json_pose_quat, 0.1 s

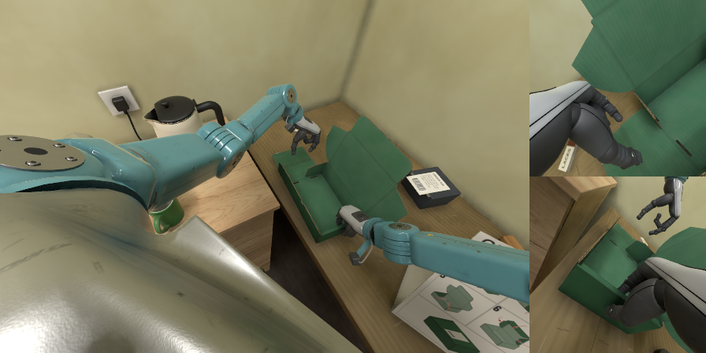R 444 22 50, 5 5 -100, 60 80 7, 0, tips 15 36 124, 17 55 124, 6 45 62. L 599 261 115, -15 -7 -99, -81 58 9, 37, tips 15 -4 125, 15 -69 125, 6 -43 74. Base. Head 38 53. Camera 93 46 665, 47 37 -80, 62 -78 0
{"right": {"position": [0.444, 0.022, 0.050], "rotation": [0.015, 0.316, 0.948, 0.029], "gripper": 0.000, "thumb": [0.015, 0.036, 0.124], "index": [0.017, 0.055, 0.124], "middle": [0.006, 0.045, 0.062]}, "left": {"position": [0.599, 0.261, 0.115], "rotation": [0.083, 0.461, -0.884, -0.006], "gripper": 0.037, "thumb": [0.015, -0.004, 0.125], "index": [0.015, -0.069, 0.125], "middle": [0.006, -0.043, 0.074]}, "base": [0.000, 0.000, 0.000], "head": [0.670, 0.930]}

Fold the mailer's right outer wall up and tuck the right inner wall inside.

{"right": {"position": [0.425, 0.005, 0.049], "rotation": [0.014, 0.320, 0.947, 0.027], "thumb": [0.018, 0.060, 0.114], "index": [0.020, 0.035, 0.114]}, "left": {"position": [0.599, 0.262, 0.115], "rotation": [0.083, 0.461, -0.883, -0.006], "gripper": 0.029, "thumb": [0.015, -0.014, 0.124]}, "head": [0.669, 0.930]}
